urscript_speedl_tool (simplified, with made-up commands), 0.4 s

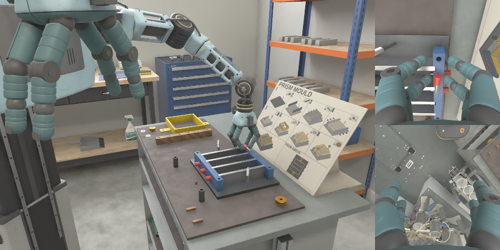R -110 83 288, 0 100 0, 46 0 89, 112, tips 19 -66 131, 19 66 131, -19 66 131, -19 -66 131. L 196 469 972, 0 100 -3, 95 1 32, 32, tips 18 24 131, 19 -25 131, -19 -18 129, -19 17 129. Base. Camera 539, -1 37 93, 100 3 0

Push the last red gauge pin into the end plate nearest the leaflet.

right: speedl(in_tool([0.000, 0.000, 0.000, 0.00, 0.00, 0.00]), a=5)
right: rq_move(0)
right: set_thumb([0.000, 0.000, 0.000])
right: set_index([0.000, 0.000, 0.000])
right: set_middle([0.000, 0.000, 0.000])
right: set_ring([0.000, 0.000, 0.000])
left: speedl(in_tool([-0.004, 0.000, -0.015, 0.00, 0.59, 0.00]), a=5)
left: rq_move(179)
left: set_thumb([0.000, 0.003, 0.000])
left: set_index([0.000, 0.000, 0.000])
left: set_middle([0.000, -0.011, 0.003])
left: set_ring([0.000, 0.013, 0.003])
set_base([0.000, 0.000, 0.000])
